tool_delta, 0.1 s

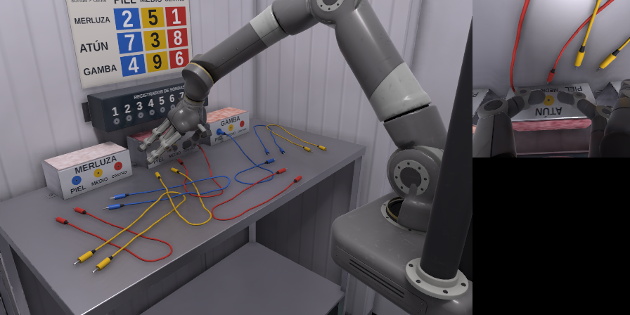R -189 422 1094, -33 89 31, -76 -5 -65, 19, tips 0 -22 158, 30 124 157, 0 20 160, -30 117 164. Base. Camera 475, -1 39 92, 100 2 0

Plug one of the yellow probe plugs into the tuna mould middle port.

R500500500500500500498t500502500i500501500m500499500r500506495 B500500500
